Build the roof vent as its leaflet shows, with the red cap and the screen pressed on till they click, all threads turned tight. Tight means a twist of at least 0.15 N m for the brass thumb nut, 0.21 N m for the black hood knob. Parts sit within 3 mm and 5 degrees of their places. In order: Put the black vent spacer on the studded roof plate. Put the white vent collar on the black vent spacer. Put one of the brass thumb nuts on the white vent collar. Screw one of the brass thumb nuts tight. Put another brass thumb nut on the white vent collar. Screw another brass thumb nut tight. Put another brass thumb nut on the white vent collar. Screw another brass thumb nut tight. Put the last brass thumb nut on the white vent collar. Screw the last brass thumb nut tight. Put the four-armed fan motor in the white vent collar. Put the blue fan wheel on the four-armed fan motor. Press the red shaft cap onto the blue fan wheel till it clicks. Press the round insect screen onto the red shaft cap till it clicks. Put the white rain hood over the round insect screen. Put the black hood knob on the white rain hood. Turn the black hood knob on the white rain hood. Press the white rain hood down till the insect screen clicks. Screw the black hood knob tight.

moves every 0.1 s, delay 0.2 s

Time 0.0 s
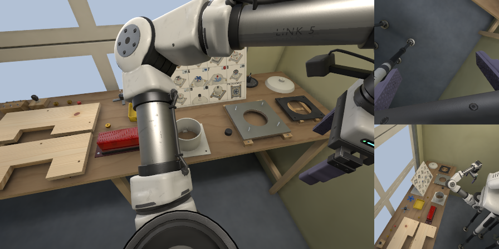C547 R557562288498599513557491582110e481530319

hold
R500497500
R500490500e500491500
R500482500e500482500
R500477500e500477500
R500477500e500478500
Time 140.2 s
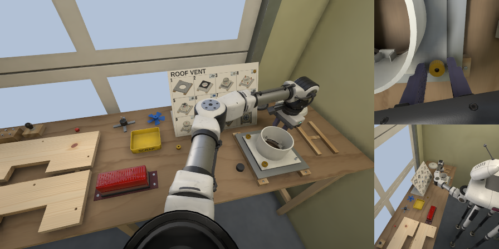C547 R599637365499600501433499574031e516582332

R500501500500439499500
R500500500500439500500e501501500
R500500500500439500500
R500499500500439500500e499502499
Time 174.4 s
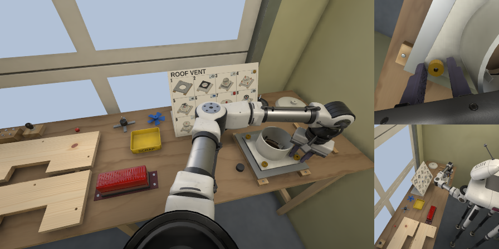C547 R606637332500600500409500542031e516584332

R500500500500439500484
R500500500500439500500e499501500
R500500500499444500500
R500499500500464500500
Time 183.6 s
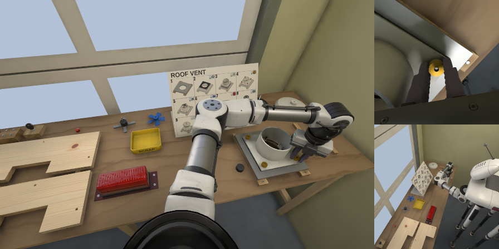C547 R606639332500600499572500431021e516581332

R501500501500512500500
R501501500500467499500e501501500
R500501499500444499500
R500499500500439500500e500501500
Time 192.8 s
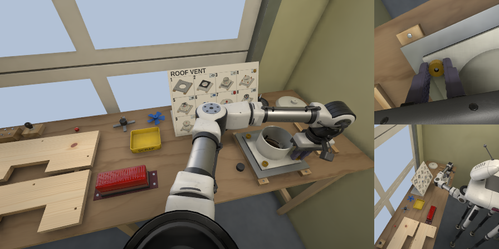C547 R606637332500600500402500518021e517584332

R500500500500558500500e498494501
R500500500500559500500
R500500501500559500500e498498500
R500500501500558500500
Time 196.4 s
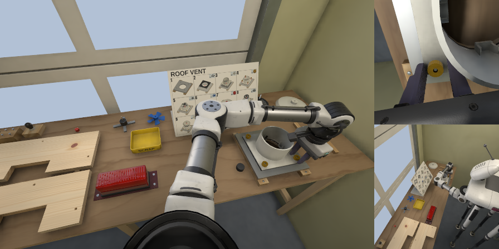C547 R606638332500600501451500587031e516584332

hold
hold
R500500501500500500492
hold
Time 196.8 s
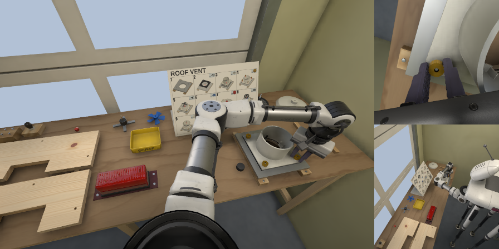C547 R607637332500600500429500570021e516583332

hold
R500500501500522500500
R500500501500544500500e500498500
R500500501500553500500
R500501501501554500500e500497500
R500501501501554500500
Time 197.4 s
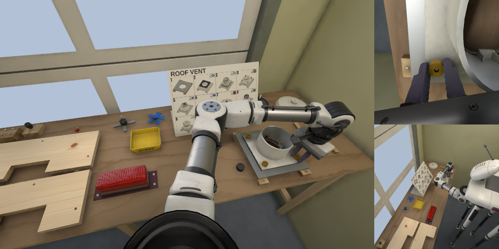C547 R607638332501600500471500596021e516583332

R500501501501554500500e498494501
R499501501500554500500
R500500500500498500500
hold
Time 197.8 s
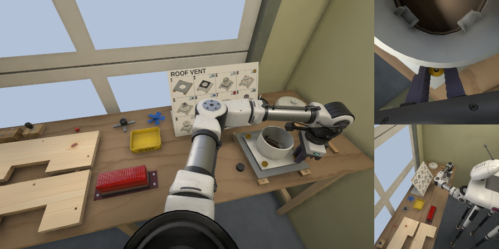C547 R606637332501600500548500588021e516581332

hold
hold
hold
R501500500500503500500
R501500500500506500510
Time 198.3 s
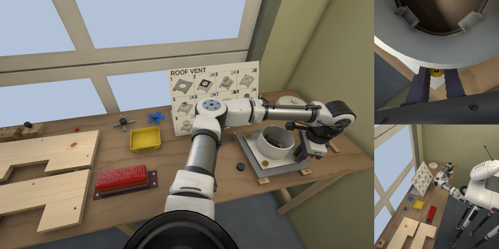C547 R607637332501600500527500596021e516582332

R501500500500506500500
hold
hold
hold
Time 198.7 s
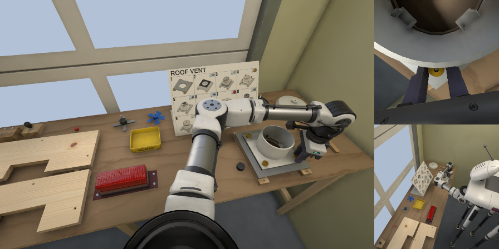C547 R607637332501600500533500594031e516582332

hold
R500482500
R499462500
R498447501501500500500
R494443503503500499526e497466500
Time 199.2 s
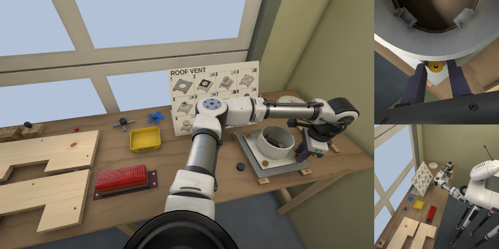C547 R607629332501600500533500594031e516578332

R477453509508500499500
R457467516513501498500
R445479521515501498500
R442485522516501498500e438486500
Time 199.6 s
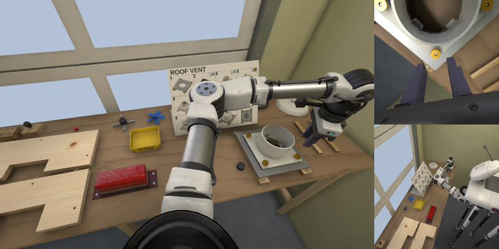C547 R597609336503599511534488593031e507566333

R442488522517500499500e437485495
R442488522518500498500e437488490
R441488522519501498500e436493485
R441486522519501498500e435492479
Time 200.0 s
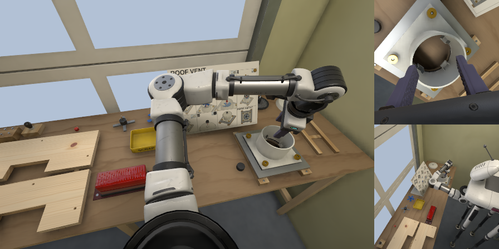C547 R572604345506593536533464587057e480561331

R441487521518501499500
R441489521518501499500
R441491522518500498500
R440493522518500498500e437511456
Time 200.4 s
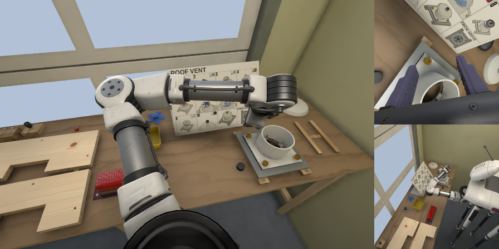C547 R547598354509580560534441573057e452560320

R440496521517500499500e441515451
R440498520514500499500e446519446
R440502519e454517444
R440506518500501501500e464511446
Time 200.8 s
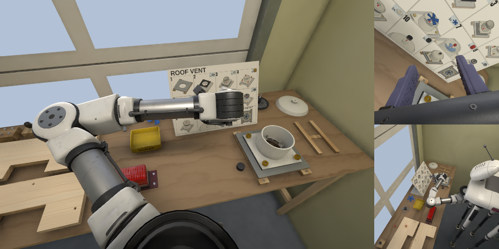C547 R522596362511563577532424557057e427567300

R440510516492501502500e474504453
R440513515486500502500e481501462
R440516515483500503500e488498473
R441518514482500503500e493496482
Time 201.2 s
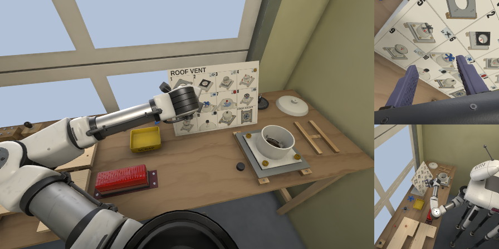C547 R496600369510570571534431563057e415569279

R441520513481501503500e497494490
R442522513480501504500
R442523513480501504500
R443524512481501504500
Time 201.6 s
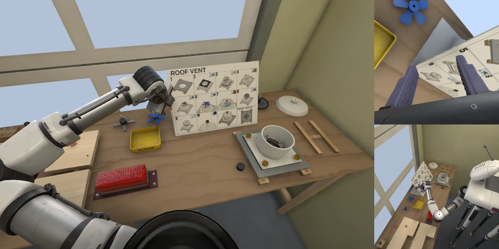C547 R471608375507587549538452579057e413568275

R443524512481501503500e507500517
R443524512482501503500e510498523
R443523513483500504500e512500525
R443523512484500504500e514503527
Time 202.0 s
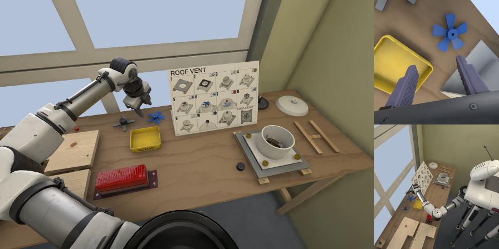C547 R446619380505597523541478589057e416568281

R446521512486501503500e516506528
R452518511489501503500e517505528
R466513509494500502500
R480508506
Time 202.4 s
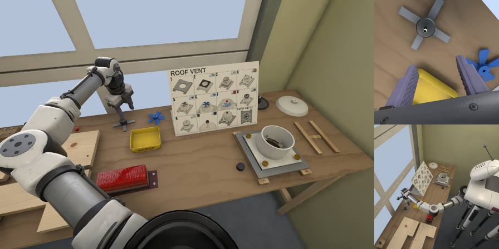C547 R424628384502600502542498591057e422570293

R491504503
hold
hold
hold
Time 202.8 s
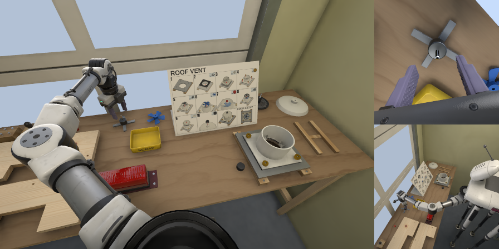C547 R419630386501600500542500591057e424572296

R498513502
R497527503
R498531503
R499526502
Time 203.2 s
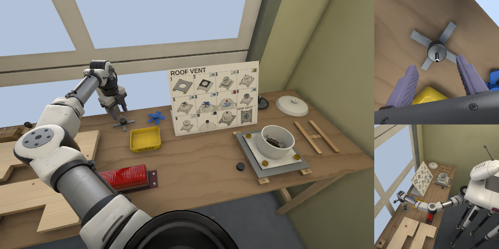C547 R418635387500600500542500591057e424575297

R499521500e501508502
R500517500
R500510500
hold
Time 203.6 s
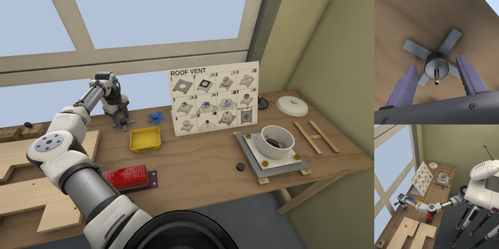C547 R418645387500600500542500591057e425580297

hold
R500499500500500500460
R500500500500500500460
R500500500500500500460
hold
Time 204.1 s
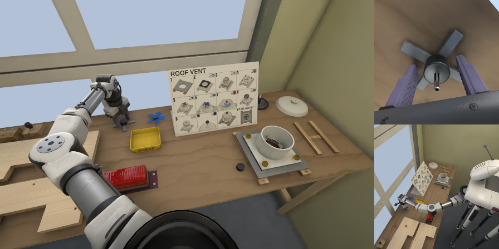C547 R418646387500600500542500591057e425580297

R500500500500500500460
R500500500500500500467
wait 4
R505481497500503500500
R512464493500506500500
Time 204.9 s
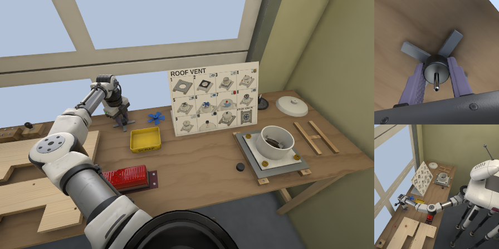C547 R418646387501600500542500591033e425580297

R527460484500509500500e489477484
R542467475499512500500e487479478
R550472470499515500500e488483479
R553474469499516499500e491485482
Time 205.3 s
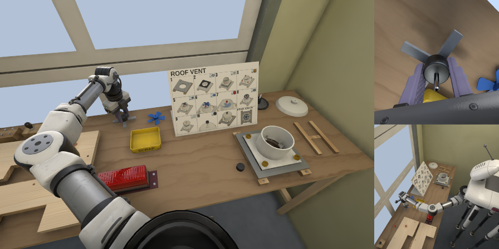C547 R426634382500600501551499586033e421572291

R553474469499516499500e494484486
R552475469499516499500e496486489
R553475470500517499500e498487493
R553476469500518499500e500487496
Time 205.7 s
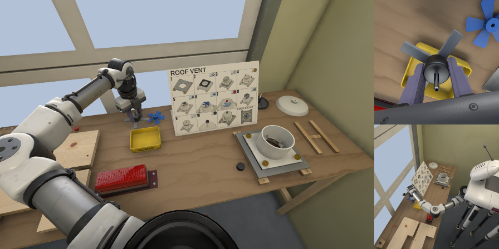C547 R448622370500600500569500572033e417565284

R554477470499519500500e503488502
R555478472499519500500e507489509
R558480475499520499500e509491514
R560482477499521499500e513491520
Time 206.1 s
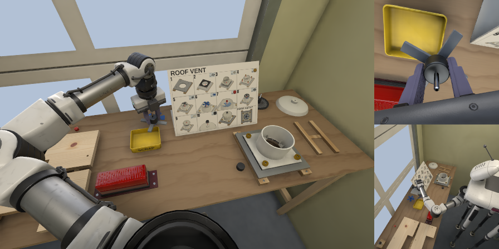C547 R470612357500600500586500552033e419560285

R561485479500521499500e518492526
R562488481500521499500e523491530
R563491485500521499500e528491534
R564494488500520500500e534494539
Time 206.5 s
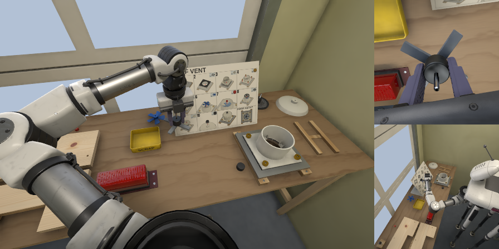C547 R495605348500600500597500524033e426556295

R565497490499520500500e539497541
R565500493500520500500e544498540
R564503496500519499500e548499537
R564506498500518499500e552502535
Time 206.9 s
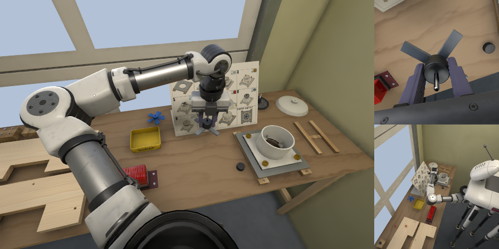C547 R522603343500600499600500494033e442554311

R565508501500517499500e555503532
R564510503500516499500e557505528
R564511505500515499500e558505523
R563511505501514500500
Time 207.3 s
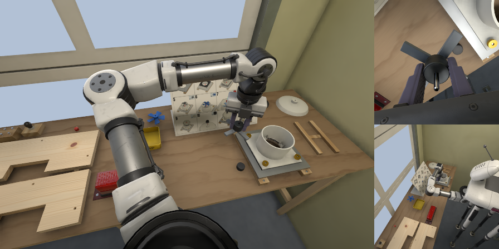C547 R550606343500600499595500468033e465555325

R561511505501513500500
R556510504501512499500e552507509
R540508504500507499500
R524504503
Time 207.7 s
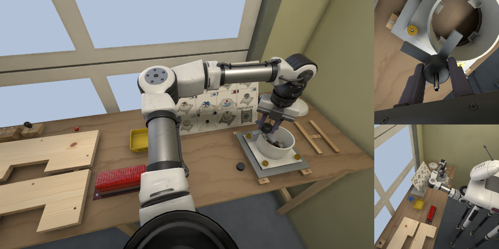C547 R576610344499600499586500450033e490558332

R510502502
R504500501
hold
hold
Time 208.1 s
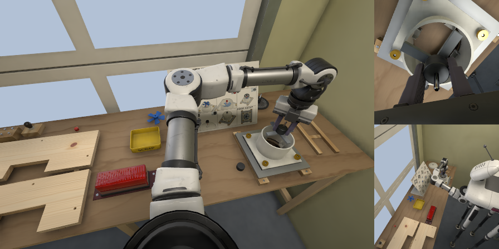C547 R586612345500600499584499446033e497559332

hold
R499508499
R499515497501501501500
R499518498
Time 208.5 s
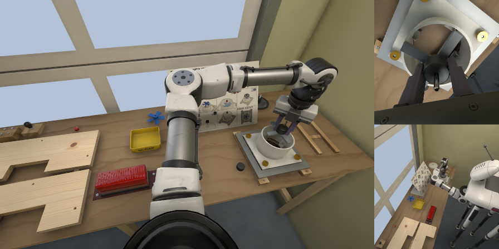C547 R586613345500600499584499446033e497560333

R500516499
R500516500e499507501
R500516500e500506501
R500516500e500507501
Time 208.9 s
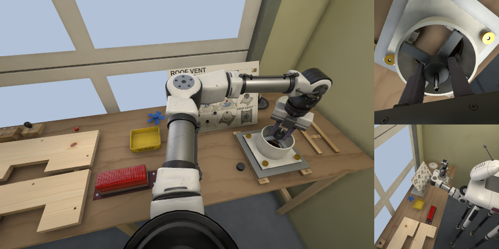C547 R586621345499600500584501446033e497563333

R500516500e500507501
R500515500e500507501
R500512500e499504500
R499508500
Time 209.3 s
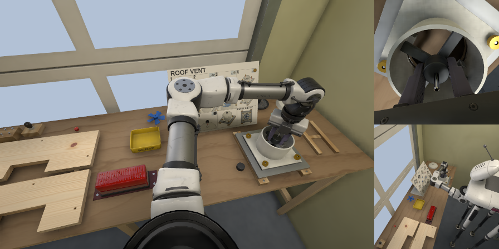C547 R586628345499600500584501445033e497567333

R499502500
hold
hold
hold
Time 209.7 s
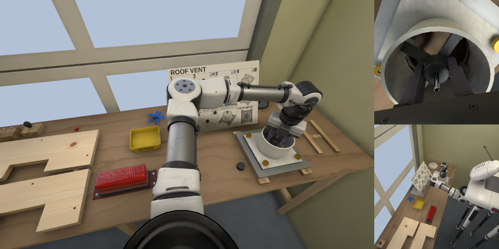C547 R585629345499600500584501446033e497566333

R501501500
R501503500
R501504500
R500504500
R500504500
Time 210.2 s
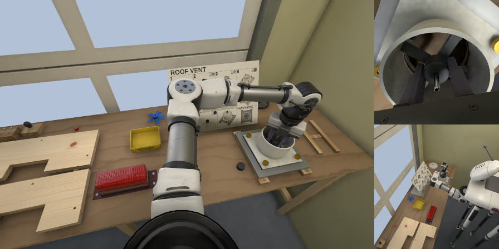C547 R586630345499600500584501446033e497567334

R500504500
R500504500
R500505500
R500505499
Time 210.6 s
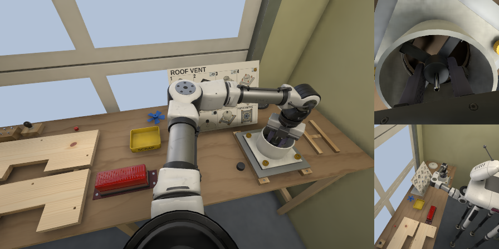C547 R586632345499600500584500446033e497568334

R500504499
R500504500
R500505500
R500505500
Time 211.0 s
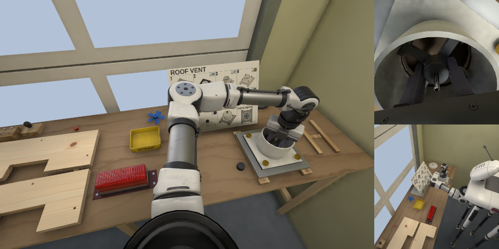C547 R586634345499600500584501446033e497569334

R499504500
R499504500
R500500500500500500500
hold
hold
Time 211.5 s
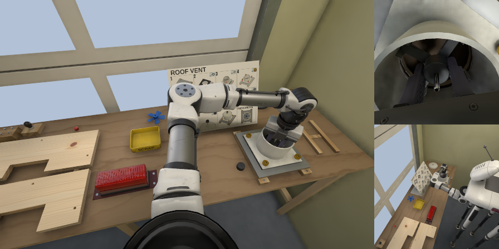C547 R586635345500600500584500446033e497570334

hold
hold
hold
R500500500500500500510
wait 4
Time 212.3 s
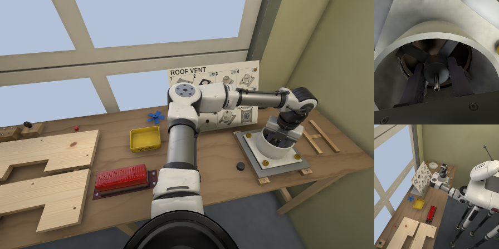C547 R586635345500600500584500446038e497570334

hold
R500481500
R500460500
R499444501502497500500e498469496
